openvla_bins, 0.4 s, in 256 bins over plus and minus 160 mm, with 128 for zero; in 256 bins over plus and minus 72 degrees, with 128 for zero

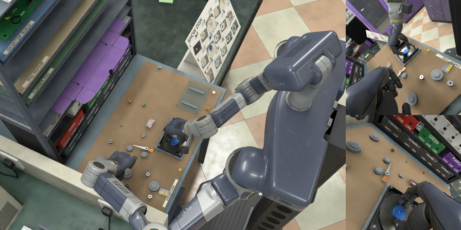R 7 100 1591, -2 48 88, -87 -45 22, 30, tips 15 24 125, 24 68 126, 6 68 125, -10 43 56, -22 42 51. L -171 212 1448, -2 48 87, -58 71 -41, 21, tips 17 -21 107, 17 -72 108, 6 -44 74, -10 -41 66, -22 -39 59. Base. Camera 2359, 3 -48 -88

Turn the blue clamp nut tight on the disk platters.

128 128 127 129 97 72 124 128 124 128 128 134 127 129 131 128 128 125 133 128 126 133 128 128 128 128 128 128 57 128 128 128 128 128 128 128 128 128 128 128 128 128 128 128 128 128 128
